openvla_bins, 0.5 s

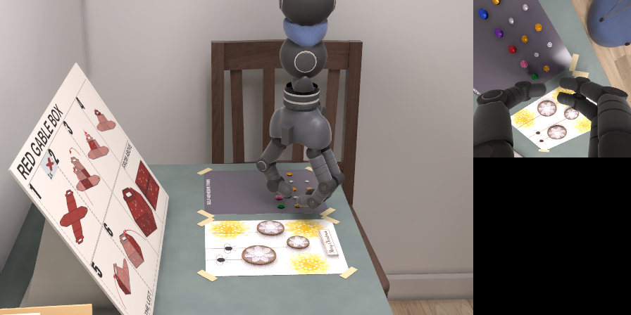R 108 73 1258, 0 91 41, 82 24 -53, 19, tips 0 -22 159, 15 20 160, -15 20 160. Base. Camera 1426, 1 -91 -42

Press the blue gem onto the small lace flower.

114 104 178 127 180 152 32 128 128 128 128 128 128 128 128 128 128 128 128
